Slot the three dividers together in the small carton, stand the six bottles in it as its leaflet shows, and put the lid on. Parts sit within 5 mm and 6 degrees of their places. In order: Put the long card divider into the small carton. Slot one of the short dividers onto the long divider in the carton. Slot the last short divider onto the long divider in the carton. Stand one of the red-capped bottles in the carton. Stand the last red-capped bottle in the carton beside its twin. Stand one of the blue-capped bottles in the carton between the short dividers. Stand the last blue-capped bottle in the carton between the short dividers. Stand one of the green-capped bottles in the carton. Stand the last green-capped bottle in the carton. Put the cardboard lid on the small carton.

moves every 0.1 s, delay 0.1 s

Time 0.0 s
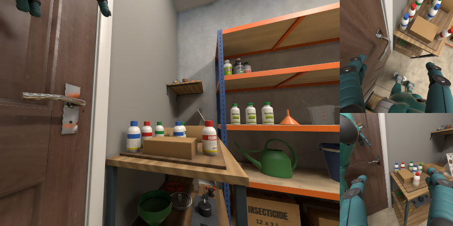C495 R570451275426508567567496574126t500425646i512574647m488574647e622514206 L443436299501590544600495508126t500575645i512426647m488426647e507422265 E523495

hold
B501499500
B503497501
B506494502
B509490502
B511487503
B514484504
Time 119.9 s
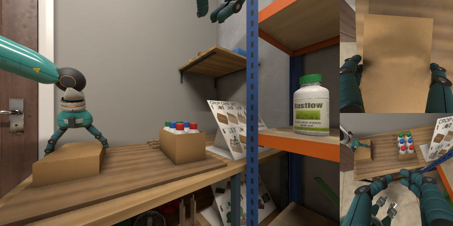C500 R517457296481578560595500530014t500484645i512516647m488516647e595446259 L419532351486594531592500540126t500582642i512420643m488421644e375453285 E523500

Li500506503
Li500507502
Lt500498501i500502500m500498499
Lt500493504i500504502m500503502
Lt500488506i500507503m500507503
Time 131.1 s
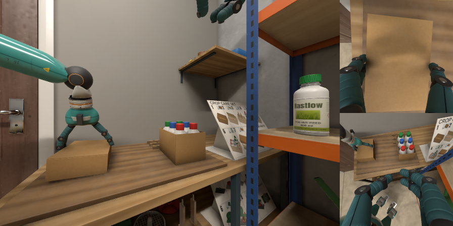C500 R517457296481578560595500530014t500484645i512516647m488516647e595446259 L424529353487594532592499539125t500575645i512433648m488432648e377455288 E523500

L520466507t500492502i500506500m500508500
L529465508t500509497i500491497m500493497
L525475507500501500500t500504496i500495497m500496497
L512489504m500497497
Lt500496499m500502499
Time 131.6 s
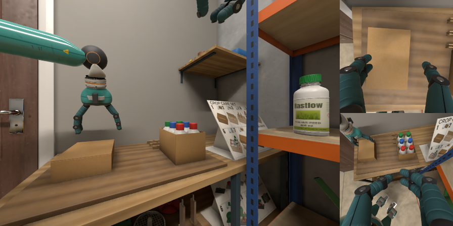C500 R517457296481578560595500530014t500484645i512516647m488516647e595446259 L434513356487594532592500539115t500569647i512437648m488437648e381457295 E523500

Lt500493499i500503499m500504499
L500500500t500493500i500504500m500505500
Lt500496500i500505500m500505500
Lt500498500i500505500m500506500
Lt500498500i500505500m500505500
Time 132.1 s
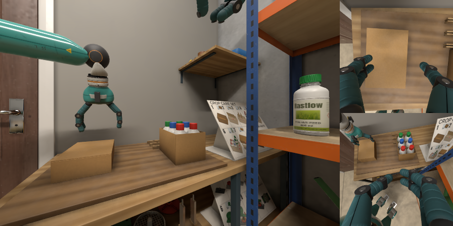C500 R517457296481578560595500530014t500484645i512516647m488516647e595446259 L435512357487594532592500539101t500561646i512441647m488442646e382458295 E523500

Lt500497500i500505500m500505500
Lt500497500i500505500m500506500
Lt500496500i500505500m500506500
Lt500496500i500505500m500506500
Lt500496500i500505500m500506500
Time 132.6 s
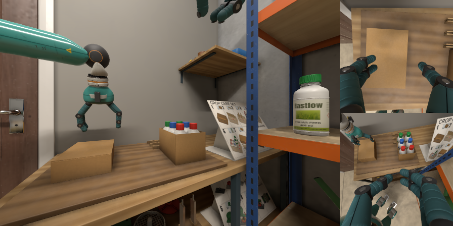C500 R517457296481578560595500530014t500484645i512516647m488516647e595446259 L435512357487594532592500539090t500557646i512449647m488451646e382458295 E523500

Lt500496500i500505500m500505500
Lt500496500i500505500m500505500
Lt500495500i500505500m500505500
Lt500495500i500505500m500505500
Lt500495500i500505500m500505500
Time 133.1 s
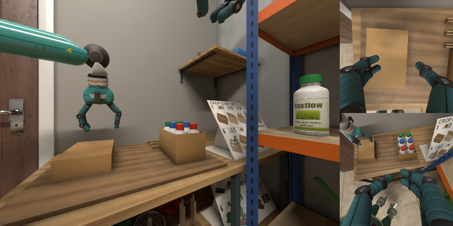C500 R517457296481578560595500530014t500484645i512516647m488516647e595446259 L435512357487594532592500539076t500551646i512456647m488458646e382458295 E523500

Lt500496500i500505500m500505500
Lt500496500i500505500m500505500
Lt500496500i500505500m500505500
Lt500495500i500505500m500505500
Lt500495500i500505500m500505500
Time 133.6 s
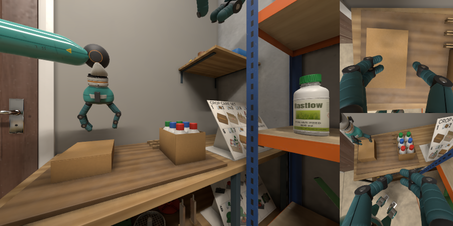C500 R517457296481578560595500530014t500484645i512516647m488516647e595446259 L435512357487594532592500539063t500544646i512463647m488465646e382458295 E523500

Lt500495500i500505500m500505500
Lt500495500i500505500m500505500
Lt500495500i500505500m500505500
Lt500495500i500505500m500505500
Lt500495500i500505500m500505500
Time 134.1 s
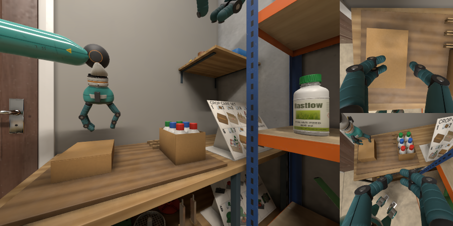C500 R517457296481578560595500530014t500484645i512516647m488516647e595446259 L435512357487594532592500539049t500537646i512470647m488472646e382458295 E523500

Lt500495500i500505500m500505500
Lt500495500i500505500m500505500
Lt500495500i500505500m500505500
Lt500494500i500505500m500505500
Lt500494500i500505500m500505500
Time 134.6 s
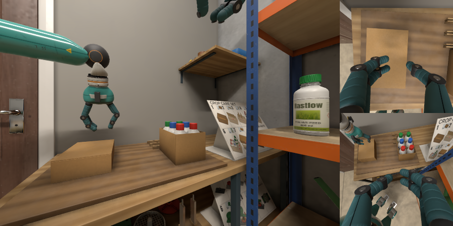C500 R517457296481578560595500530014t500484645i512516647m488516647e595446259 L435512357487594532592500539034t500529646i512477647m488479646e382458295 E523500

Lt500494500i500505500m500505500
Lt500494500i500505500m500505500
Lt500494500i500505500m500505500
Lt500494500i500505500m500505500
Lt500494500i500505500m500505500
